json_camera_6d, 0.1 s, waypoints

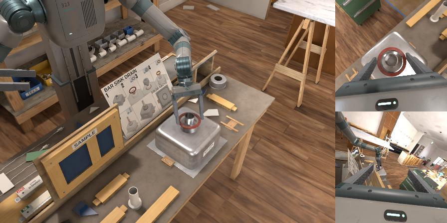R -466 -107 990, 96 -1 28, 26 41 -88, 128. L 105 37 1389, 13 95 28, -96 19 -18, 108. Base. Camera 1979, 0 -72 -70
{"right": {"position": [-0.466, -0.107, 0.990], "rotation": [0.101, -0.914, -0.394, 0.259, 0.407, -0.876], "gripper": 0.128}, "left": {"position": [0.105, 0.037, 1.389], "rotation": [0.228, 0.242, -0.943, -0.965, 0.187, -0.185], "gripper": 0.108}, "base": [0.000, 0.000, 0.000]}

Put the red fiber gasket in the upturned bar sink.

{"right": {"position": [-0.466, -0.107, 0.990], "rotation": [0.101, -0.914, -0.393, 0.259, 0.405, -0.877], "gripper": 0.128}, "left": {"position": [0.105, 0.040, 1.392], "rotation": [0.228, 0.242, -0.943, -0.965, 0.187, -0.185], "gripper": 0.101}, "base": [0.000, 0.000, 0.000]}
